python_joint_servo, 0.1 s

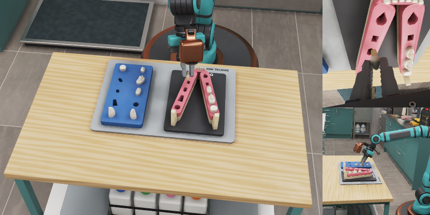R joints -5 -10 112 12 51 -25, 644 90 966, 44 20 -88, -42 91 0, 13. Camera 1652 317 1983, -62 -20 -76, -29 96 -1
arm.servo_j([-0.094, -0.177, 1.956, 0.202, 0.895, -0.430])
arm.gripper.move(0.013)

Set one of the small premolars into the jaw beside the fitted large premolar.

arm.servo_j([-0.217, -0.188, 1.982, 0.118, 0.859, -0.251])
arm.gripper.move(0.009)
